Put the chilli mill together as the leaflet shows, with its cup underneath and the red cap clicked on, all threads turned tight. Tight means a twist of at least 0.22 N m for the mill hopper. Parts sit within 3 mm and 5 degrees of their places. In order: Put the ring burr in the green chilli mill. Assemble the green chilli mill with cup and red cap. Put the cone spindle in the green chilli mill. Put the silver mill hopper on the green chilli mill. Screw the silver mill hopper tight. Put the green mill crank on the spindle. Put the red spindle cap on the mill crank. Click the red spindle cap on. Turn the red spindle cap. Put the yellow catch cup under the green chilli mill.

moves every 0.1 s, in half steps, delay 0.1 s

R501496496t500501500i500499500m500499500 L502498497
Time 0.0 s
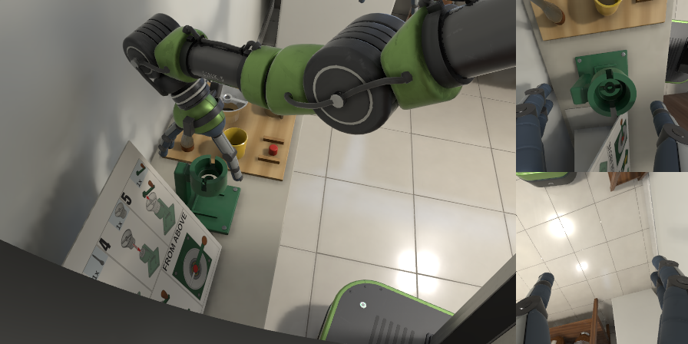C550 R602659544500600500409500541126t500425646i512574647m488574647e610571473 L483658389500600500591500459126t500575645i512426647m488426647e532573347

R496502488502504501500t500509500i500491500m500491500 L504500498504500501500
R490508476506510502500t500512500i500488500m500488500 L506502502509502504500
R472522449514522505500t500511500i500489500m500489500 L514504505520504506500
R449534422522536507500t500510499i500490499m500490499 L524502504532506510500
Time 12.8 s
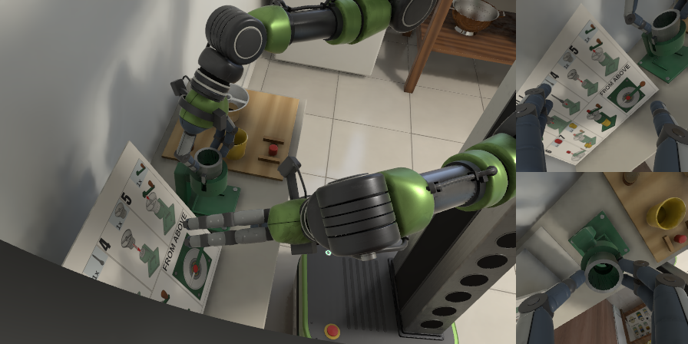C550 R485655389502600500569499572042t500471645i512529647m488531647e571602445 L498638339422558523561562549126t500575645i512426647m488426647e605607359

hold
hold
hold
hold
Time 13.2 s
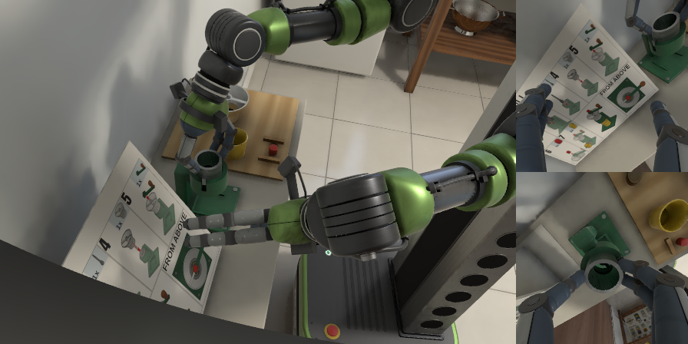C550 R485656389501600499566500575042t500471645i512529647m488531647e571602446 L498638339422558523561562549126t500575645i512426647m488426647e605607359

R503504502
R503510502
R503516502
R502516501t500511497i500490497m500489497
R502512501t500504499i500497499m500496499
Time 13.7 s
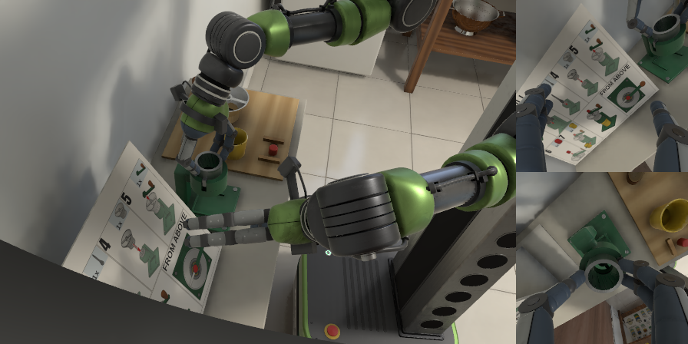C550 R486658389501600499566500575042t500471645i512529647m488531647e572602446 L498638339422558523561562549126t500575645i512426647m488426647e605607359

Rt500499500i500501500m500501500
Rt500498500i500502500m500502500
Rt500497500i500503500m500503500
Ri500503500m500503500
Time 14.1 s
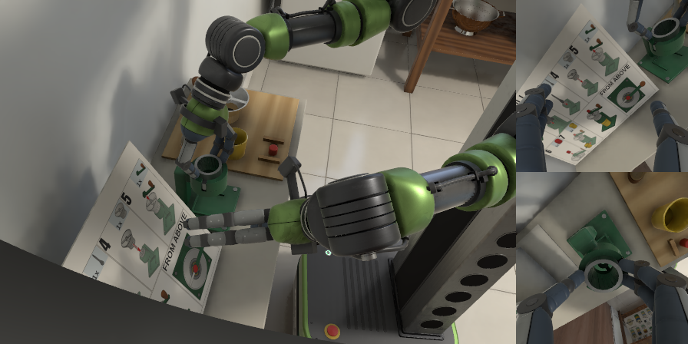C550 R485659389501600499566500575046t500469645i512530646m488532647e571602446 L498638339422558523561562549126t500575645i512426647m488426647e605607359

Ri500503500m500503500
Ri500503500
R503498502t500496500i500506500m500506500
R503492502t500494500i500509500m500508500
R503486507502498501500i500509500m500508500
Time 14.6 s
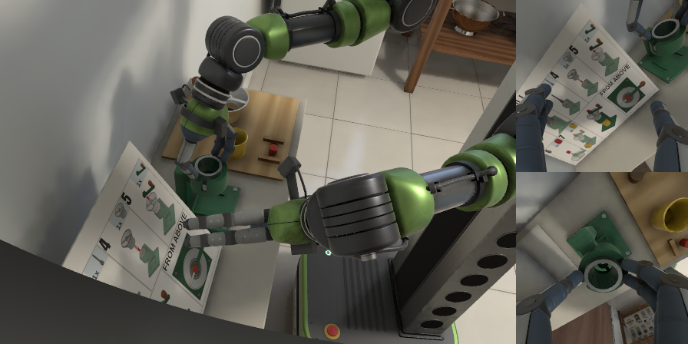C550 R486659389501600499566500575054t500465645i512535646m488537646e571602446 L498638339422558523561562549126t500575645i512426647m488426647e605607359

R497480522503496507500t500496500i500504500m500503500
R493480542504494515500i500500501m500499500
R489488570508490524500i500498500
R486498592511484534500i500498500m500498500
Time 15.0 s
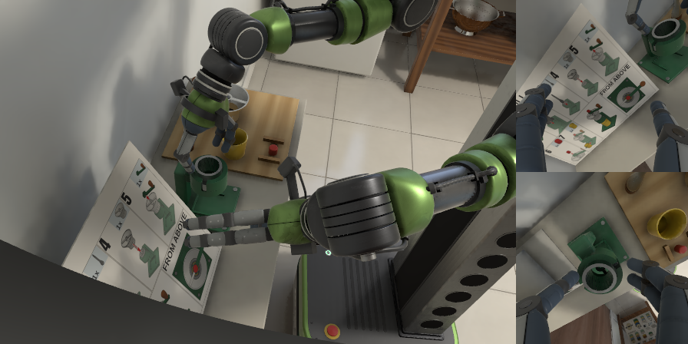C550 R485657393497600501565501576064t500460645i512541647m488541646e573602447 L498638339422558523561562549126t500575645i512426647m488426647e605607359

R486508606513482538500
R488514610515480542500
R493520609515482542500
R503524606514482543500t500504500i500496500m500496500
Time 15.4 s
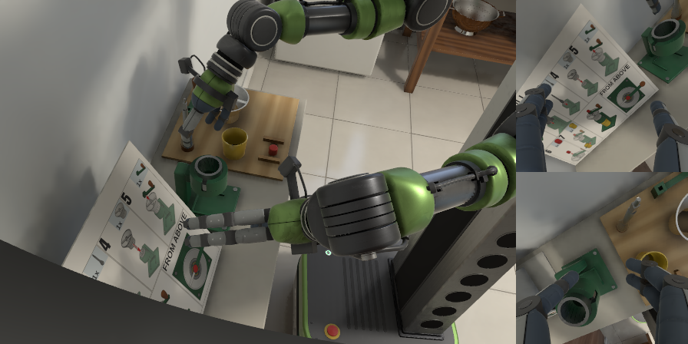C550 R481658410475597507555509583062t500460645i512539646m488540646e583606454 L498638339422558523561562549126t500575645i512426647m488426647e605607359

R510526603514482543500t500512500i500488500m500488500
R515528602514480543500i500488500m500488500
R516530601515480542500t500502500i500499500m500499500
R516530598515480542500t500507499i500495499m500495499
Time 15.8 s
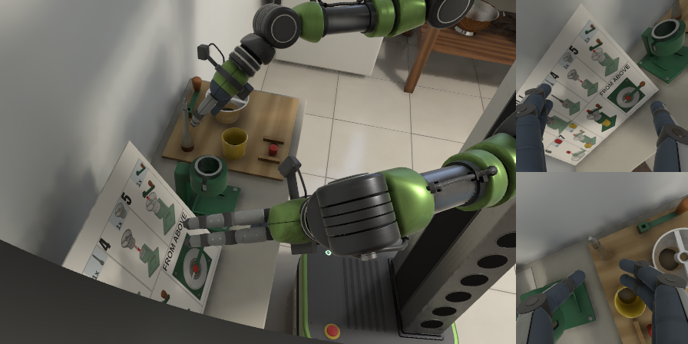C550 R482662427452587509543514589043t500470645i512530647m488530647e597608461 L498638339422558523561562549126t500575645i512426647m488426647e605607359

R513526584517480543500t500501500i500499500m500498500
R512522564516482545500t500508499i500493499m500493499
R510514536516482545500t500501501i500498501m500498501
R506506509516482545500t500504500i500497500m500497500
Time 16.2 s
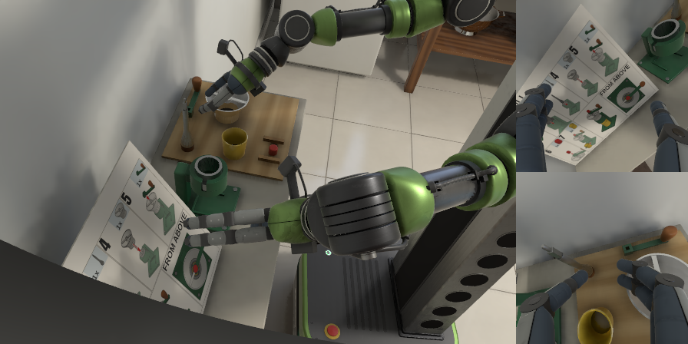C550 R484666440432572509529515594035t500474645i512527646m488527646e609608464 L498638339422558523561562549126t500575645i512426647m488426647e605607358

R505502489514480543500t500498501i500500501m500500501
R503498478514480543500
R502498475514482543500
R501498474514482543500
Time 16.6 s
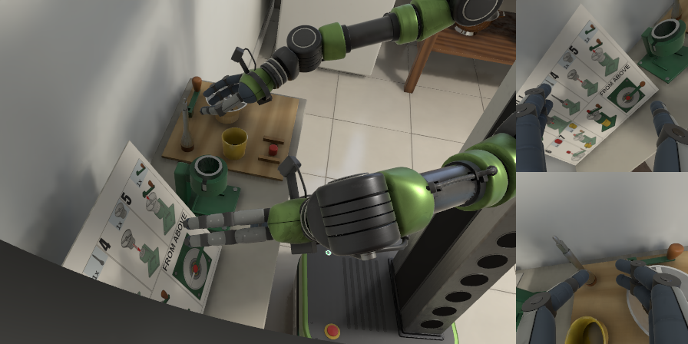C550 R484667439417556507517513598035t500474645i512526647m488526647e613607464 L498638339422558523561562549126t500575645i512426647m488426647e605607358

R501498474514482543500
R501498474514480543500
R502496475515482542500
R501496477515484539500
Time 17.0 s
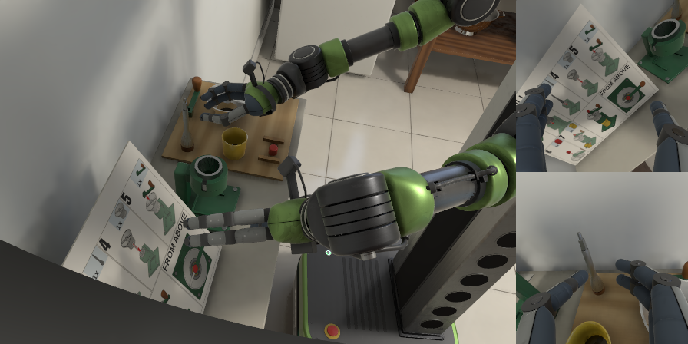C550 R483667434406534501504508600036t500473646i512526647m488526647e611607464 L498638339422558523561562549126t500575645i512426647m488426647e605607358

R500496483510488531500
R501496488507490522500
R502496494504494512500
hold
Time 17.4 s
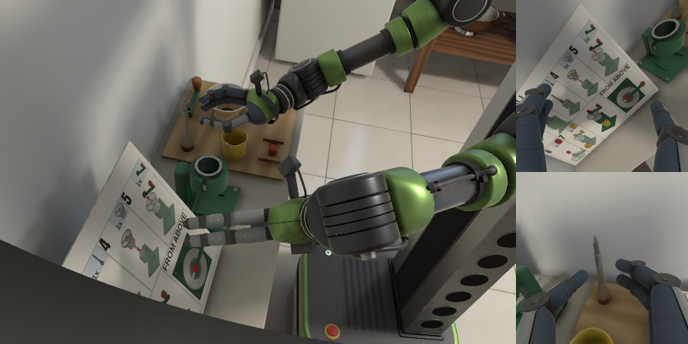C550 R483666430401516494494501600036t500473646i512526647m488526647e607608464 L498638339422558523561562549126t500575645i512426647m488426647e605607358

R503498499
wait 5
R503500499
hold
hold
hold
R491500496501506503500
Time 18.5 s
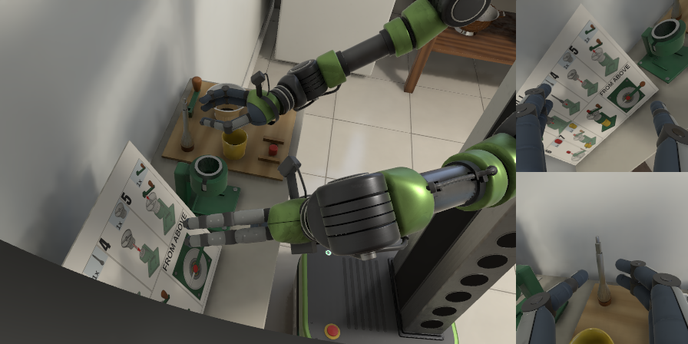C550 R483666430401514494494500600036t500473646i512526647m488526647e606608464 L498638339422558523561562549126t500575645i512426647m488426647e605607358

R478502493501510503500t500504500i500495500m500495500
R459506489502514501500t500503499i500497499m500497499
R446510490500514500500t500507498i500494498m500494498
R450510492t500505500i500494500m500494500
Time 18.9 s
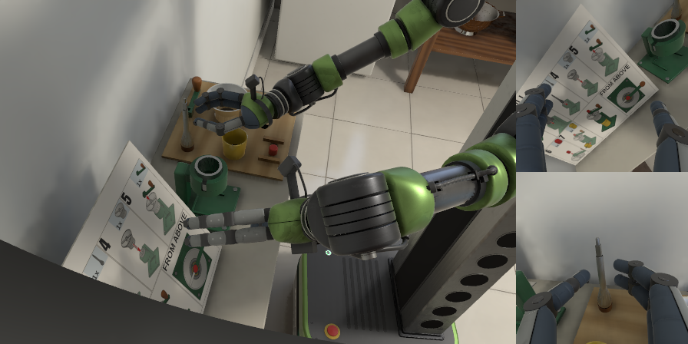C550 R479667429401513499499500600030t500476645i512523647m488523647e603608463 L498638339422558523561562549126t500575645i512426647m488426647e605607358

R463506497i500496501m500496501
R481502499t500503501i500497501m500497501
Rt500504500i500495500m500495500
Rt500505500i500494500m500494500
